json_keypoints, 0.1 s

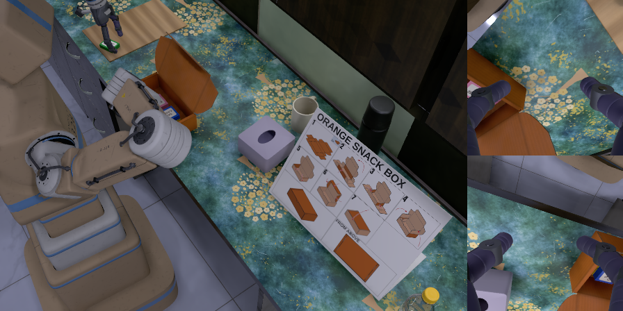R 289 -208 960, 13 5 -99, -37 93 -1, 63, tips 0 -40 146, 0 39 147. L 360 293 951, 17 -13 -98, 57 82 -1, 69, tips 0 43 146, 0 -42 147. Base. Camera 49 -988 2006, 30 52 -80, 86 -51 0
{"right": {"points": [273.3, -213.9, 1079.2, 304.6, -246.6, 960.6, 273.8, -169.7, 960.2], "thumb": [0.0, -40.3, 146.3], "index": [0.0, 39.1, 146.6]}, "left": {"points": [339.7, 308.0, 1068.6, 384.9, 329.4, 950.9, 334.8, 256.4, 951.7], "thumb": [0.0, 42.9, 146.1], "index": [0.0, -42.2, 146.7]}, "base": [0.0, 0.0, 0.000]}

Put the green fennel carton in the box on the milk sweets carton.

{"right": {"points": [273.3, -213.9, 1079.1, 304.6, -247.0, 960.6, 273.7, -169.8, 960.0], "thumb": [0.0, -40.5, 146.3], "index": [0.0, 39.2, 146.7]}, "left": {"points": [342.6, 363.0, 1055.0, 391.1, 378.5, 937.6, 330.8, 313.4, 937.7], "thumb": [0.0, 43.1, 146.1], "index": [0.0, -42.1, 146.7]}}
